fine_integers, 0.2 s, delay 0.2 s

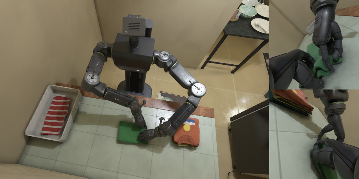R 480 141 869, -1 0 -100, 79 61 0, 0, tips 28 66 79, 24 92 102, 4 34 54, -9 31 50, -19 31 46. L 557 177 881, 7 -19 -98, -34 92 -20, 45, tips 13 -10 104, 18 -67 105, 4 -68 105, -10 -68 103, -23 -68 92. Base. Camera 760 122 1909, -46 -7 -89, -18 98 2
47996,14125,86865,-13880,-28120,10,0,2794,6579,7919,2414,9201,10168,448,3368,5405,-852,3139,4972,-1875,3124,4565,55714,17699,88067,-5392,30445,-3107,4486,1257,-1036,10446,1754,-6746,10510,352,-6818,10490,-1007,-6807,10261,-2280,-6791,9234,0,0,0

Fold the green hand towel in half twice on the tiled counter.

47993,14153,86857,-13880,-28121,14,0,2747,6627,7947,2407,9192,10209,445,3369,5396,-855,3146,4958,-1863,3124,4559,55956,17168,88031,-5351,30279,-3779,904,1401,-3573,9906,1757,-5257,10285,354,-5920,10342,-1005,-5922,10168,-2274,-6084,9176,-17,9,-1
